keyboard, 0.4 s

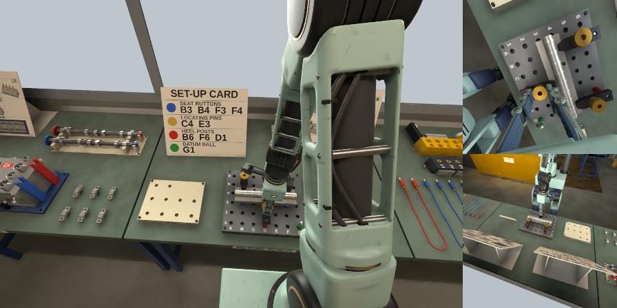R 121 684 335, 0 100 1, 15 -1 99, 33. Base. Camera 788, 0 77 63, 100 0 0

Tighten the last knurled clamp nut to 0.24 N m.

> d1 e43 x13
